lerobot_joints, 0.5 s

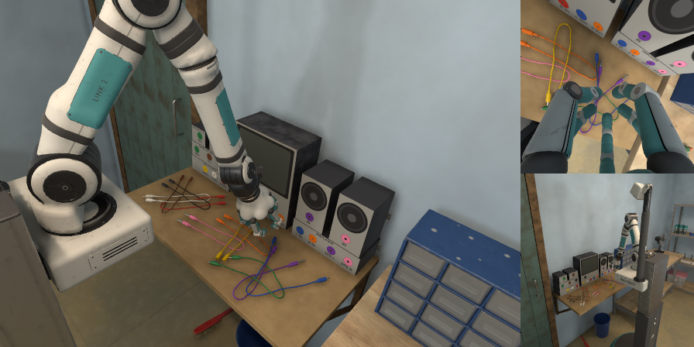R joints 24 24 137 -49 -11 140, 488 -152 191, 45 -5 -89, -37 -92 -14, 36, tips 0 -26 147, 25 -8 147, 15 21 146, -15 21 147, -25 -8 147. Torso joints 894. Base. Camera -96 -623 853, 63 55 -55, 69 -72 7
{"j1.pos": 24.2, "j2.pos": 24.0, "j3.pos": 137.5, "j4.pos": -49.2, "j5.pos": -10.9, "j6.pos": 140.4, "grip.pos": 23, "thumb_x.pos": 0.0, "thumb_y.pos": -26.1, "thumb_z.pos": 146.7, "index_x.pos": 24.9, "index_y.pos": -8.2, "index_z.pos": 146.8, "middle_x.pos": 15.3, "middle_y.pos": 21.2, "middle_z.pos": 146.5, "ring_x.pos": -15.3, "ring_y.pos": 20.9, "ring_z.pos": 146.5, "little_x.pos": -24.8, "little_y.pos": -7.9, "little_z.pos": 146.7, "t1.pos": 893.5, "forward.pos": 0.0, "left.pos": 0.0, "turn_left.pos": 0.0}

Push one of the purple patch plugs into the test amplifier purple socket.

{"j1.pos": 22.6, "j2.pos": 23.3, "j3.pos": 138.0, "j4.pos": -38.1, "j5.pos": -9.4, "j6.pos": 124.7, "grip.pos": 16, "thumb_x.pos": 0.0, "thumb_y.pos": -23.9, "thumb_z.pos": 146.7, "index_x.pos": 22.0, "index_y.pos": -7.7, "index_z.pos": 146.8, "middle_x.pos": 14.0, "middle_y.pos": 19.7, "middle_z.pos": 146.5, "ring_x.pos": -13.8, "ring_y.pos": 19.3, "ring_z.pos": 146.6, "little_x.pos": -21.9, "little_y.pos": -7.6, "little_z.pos": 146.8, "t1.pos": 893.5, "forward.pos": -0.2, "left.pos": -0.1, "turn_left.pos": 0.0}
